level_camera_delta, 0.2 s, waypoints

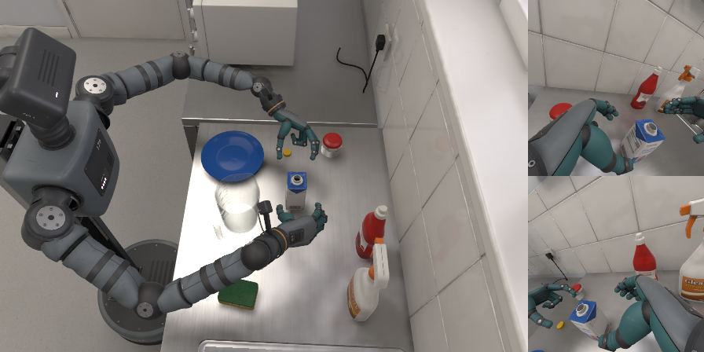R 84 914 493, 1 58 82, 100 0 -1, 81, tips 15 -1 124, 21 95 126, 4 95 126, -12 95 122, -27 96 106. L 86 938 678, -2 57 -82, -100 0 2, 78, tips 15 0 124, 24 -94 125, 7 -94 126, -10 -40 66, -22 -39 60. Camera 1059, -1 84 54, 100 1 0

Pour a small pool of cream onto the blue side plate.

R500500500500500500499t500500500m500500500r500500500l500500500 L500507490500500500499t500500500i500501500m500501500r500500500l500500500
